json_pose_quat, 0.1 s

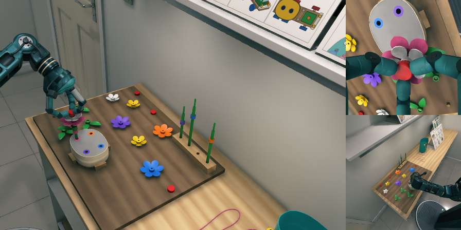R 372 -8 982, 17 -22 -96, -52 81 -28, 19, tips 0 -17 136, 15 9 136, -16 9 136. Base. Camera 119 -850 1634, 49 62 -61, 82 -58 7
{"arm": {"position": [0.372, -0.008, 0.982], "rotation": [0.049, -0.279, 0.950, -0.132], "gripper": 0.019, "thumb": [0.000, -0.017, 0.136], "index": [0.015, 0.009, 0.136], "middle": [-0.016, 0.009, 0.136]}, "base": [0.000, 0.000, 0.000]}

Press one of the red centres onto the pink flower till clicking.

{"arm": {"position": [0.372, -0.008, 0.977], "gripper": 0.004, "thumb": [0.000, -0.004, 0.126], "index": [-0.004, -0.003, 0.118], "middle": [0.002, -0.003, 0.122]}}
